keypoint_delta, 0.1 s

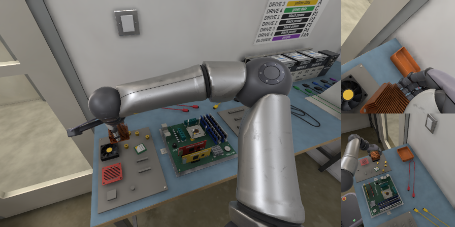R -175 371 329, 0 100 0, -36 1 93, 54, tips 12 6 105, 17 73 105, 3 73 105, -11 73 102. Base. Head -30 42. Camera 474, 0 67 74, 100 0 0

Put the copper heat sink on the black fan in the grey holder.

R458522488493500514503499486t500530494i500484499m500490499r500496500 B500500500 E499500
